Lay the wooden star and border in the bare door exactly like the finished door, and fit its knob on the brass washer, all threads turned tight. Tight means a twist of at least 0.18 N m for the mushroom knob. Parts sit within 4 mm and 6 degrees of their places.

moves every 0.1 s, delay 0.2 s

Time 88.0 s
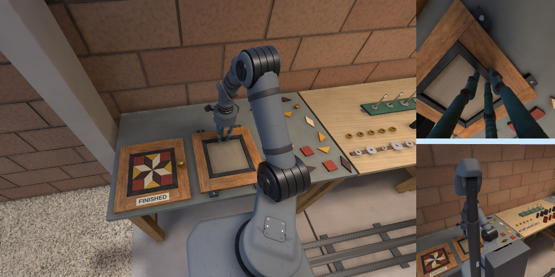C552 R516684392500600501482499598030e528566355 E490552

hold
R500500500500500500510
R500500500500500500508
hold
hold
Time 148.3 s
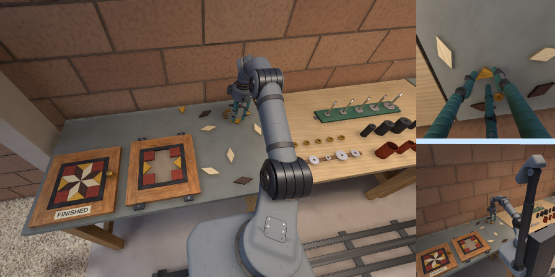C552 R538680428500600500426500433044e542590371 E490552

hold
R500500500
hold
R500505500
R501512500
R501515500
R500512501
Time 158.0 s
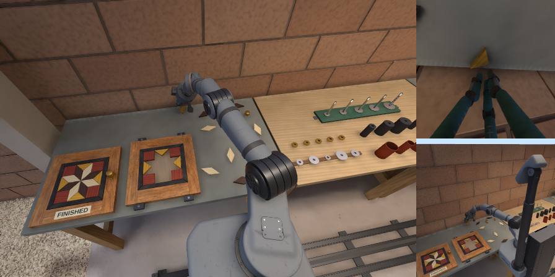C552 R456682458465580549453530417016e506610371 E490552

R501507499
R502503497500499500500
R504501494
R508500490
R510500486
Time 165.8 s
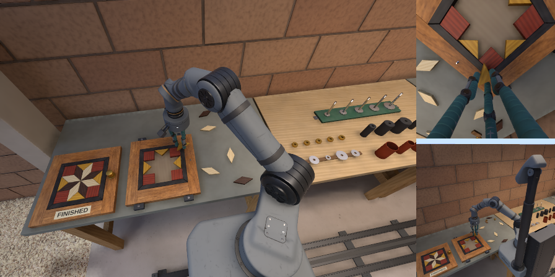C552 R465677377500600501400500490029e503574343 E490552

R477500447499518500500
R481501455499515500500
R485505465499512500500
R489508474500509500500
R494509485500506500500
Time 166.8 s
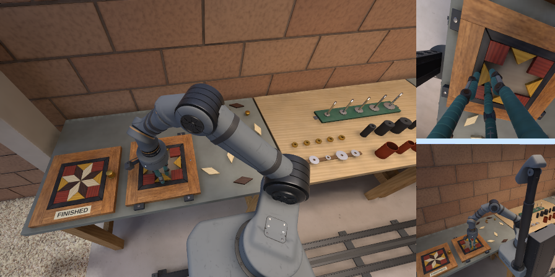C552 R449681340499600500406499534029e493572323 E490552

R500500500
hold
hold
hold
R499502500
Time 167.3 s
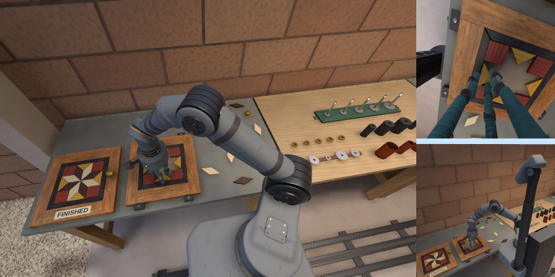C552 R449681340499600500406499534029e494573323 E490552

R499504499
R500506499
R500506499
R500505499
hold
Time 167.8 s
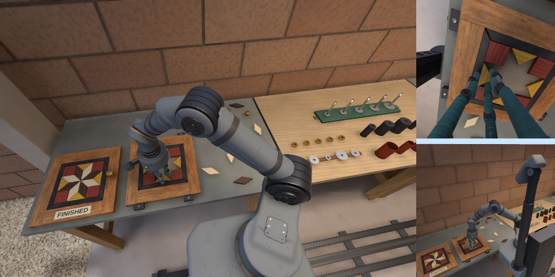C552 R448682340499600500406499534029e493574323 E490552

R501501499
hold
hold
R501501499500501500510
R501501499500501500508
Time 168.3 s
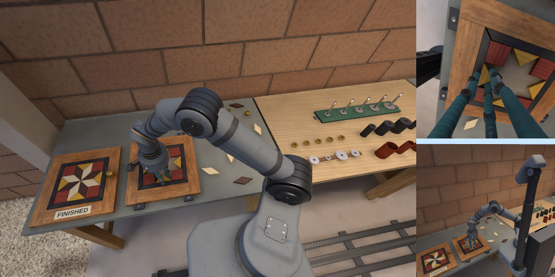C552 R448683339498600501406498533029e493574323 E490552

hold
hold
R500498500500500500520
R500492500
R507488500
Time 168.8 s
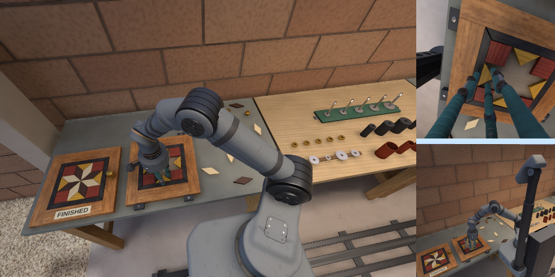C552 R448683339498600501406498534036e493574323 E490552

R519488500
R533491501
R544496501
R552499500
R557500500
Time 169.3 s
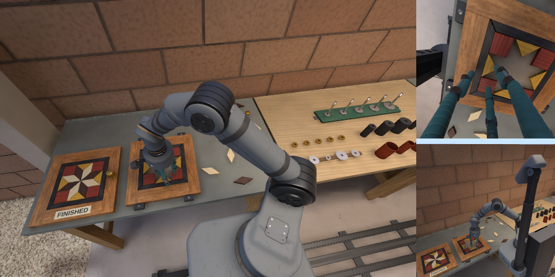C552 R456679339498600501406498534057e500569322 E490552

R561499500
R562499500
R561500501499499499500
R562500501
R561500501
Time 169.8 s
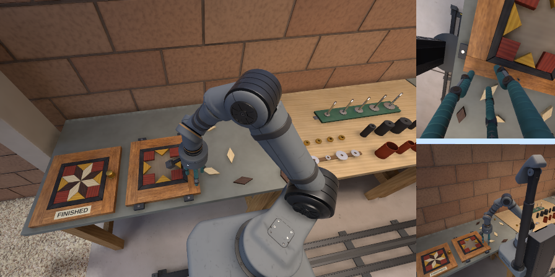C552 R487678339498600501406497534057e521560319 E490552

R562500500e538493493
R559500500
R551499500
R541501501
R531504501
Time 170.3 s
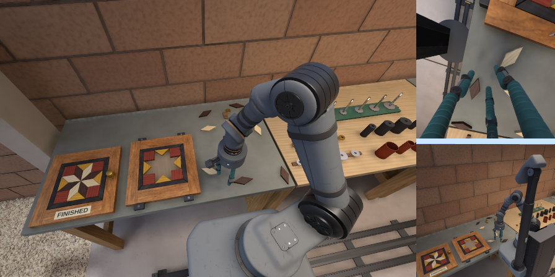C552 R520678339498600501406498533057e541555316 E490552

R521507500
R512507499
R505505500
R501503501
hold
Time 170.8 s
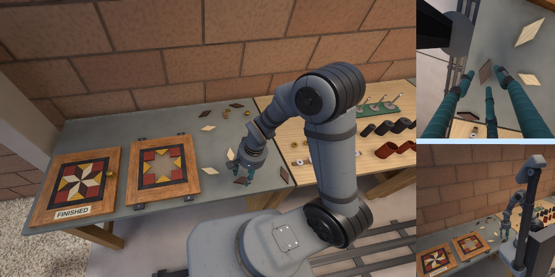C552 R535681339498600500406498533057e549555316 E490552

R500500500
hold
hold
hold
R500507501
R500514501500501500500
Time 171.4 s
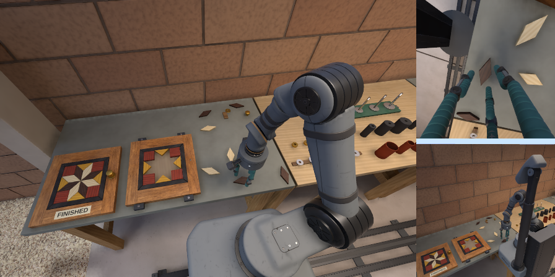C552 R536681339499600500406499533057e549555317 E490552

R501515500
R500511500
R500506500
R500503500
R500502500
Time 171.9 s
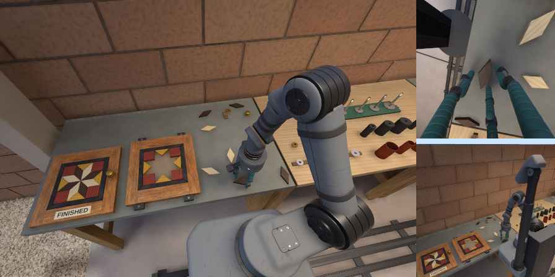C552 R536687340499600500406499534057e547559320 E490552

R500501500
hold
R500500500500500500480
hold
hold
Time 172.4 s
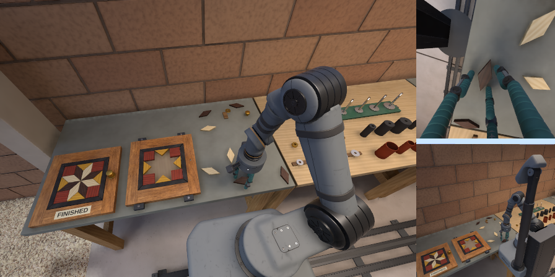C552 R536688340499600500406499534057e547560321 E490552

hold
hold
hold
R500500500500500500493
R500500500500500500504
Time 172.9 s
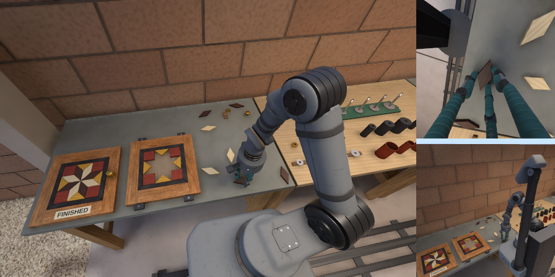C552 R536688340499600500406499534042e547560321 E490552

hold
hold
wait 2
R500494500
R499487500
R492480501500499500500
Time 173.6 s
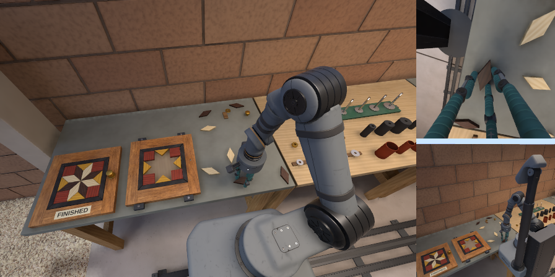C552 R536688340499600500406499534041e547560321 E490552

R483477502500498499500
R469480504500496499500
R455486506501494499500
R444493507501494498500
R438498507501494498500e461510507
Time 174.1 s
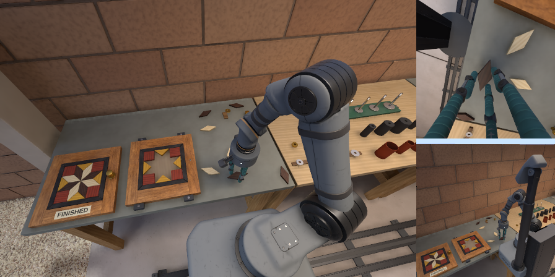C552 R526677341500600501405499530041e546554316 E490552

R436501507501493499500e460513508
R436501507501492500500e460514509
R436500507501493500500
R437500507501493499500
R436500507501493499500
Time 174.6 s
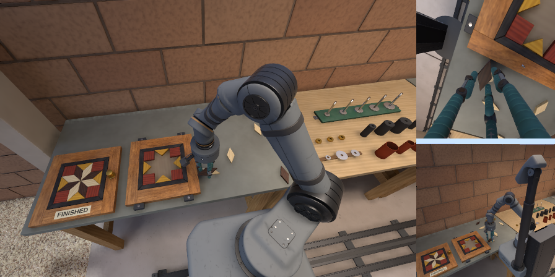C552 R493676345503600503402502518041e525559320 E490552

R436501508501493499500
R436501508501493499500
R437501507501493500500
R442500506501493500500
R451501506501494500500
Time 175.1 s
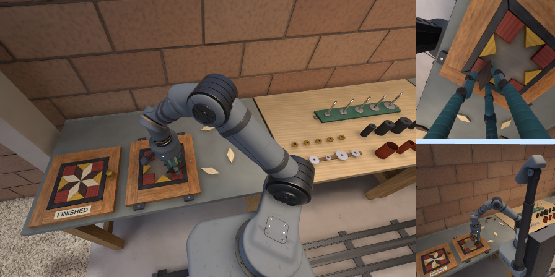C552 R458676349506600503400506505041e500568326 E490552

R462503505501495500500
R473506504501497500500
R484507502501498500500
R492506501
R498504500
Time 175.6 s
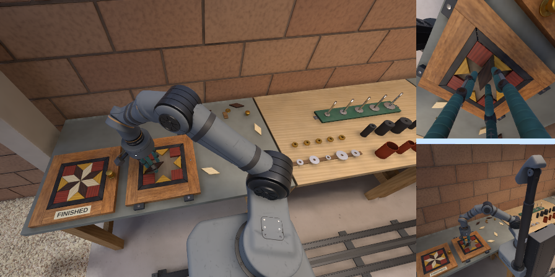C552 R437678351507600505400507496041e480577328 E490552

hold
R500500500
hold
hold
R500502500
R500504500
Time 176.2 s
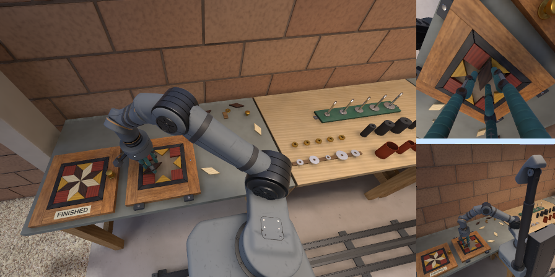C552 R436679352507600505400507496041e478578329 E490552

R500506500
R500506500
R499504499500500501500
R498502498499500502500
R499502499498500503500
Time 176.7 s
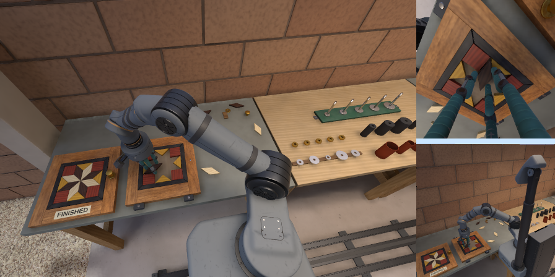C552 R435682351507600505400507496041e478580329 E490552

R501503500497500505500
R500504501496500505500
R499502500497500504500
hold
R499501499500500501500
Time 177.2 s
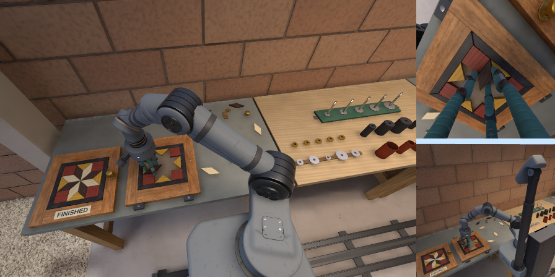C552 R435683351500600501400500496041e480580330 E490552

hold
R500501500
R500501500500500500510
R500501500500500500507
hold
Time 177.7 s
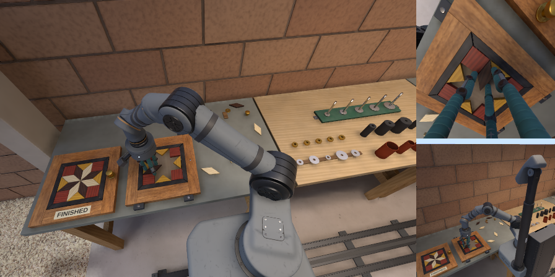C552 R435683351498600500400498496041e482580331 E490552

hold
R500500500500500500508
R501495500
R503489501e506495499
R514487504e515493500
